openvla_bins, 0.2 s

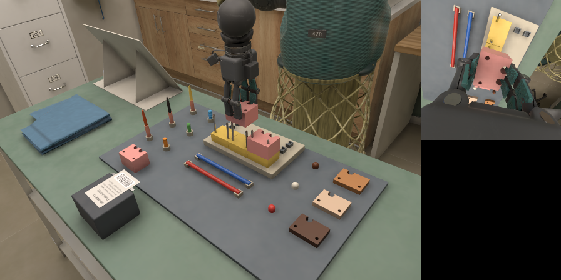R 82 -91 870, 11 80 58, 69 -48 54, 54. Base. Camera 618, -10 -81 -58

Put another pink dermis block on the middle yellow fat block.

129 131 131 128 128 128 100 128 128 128
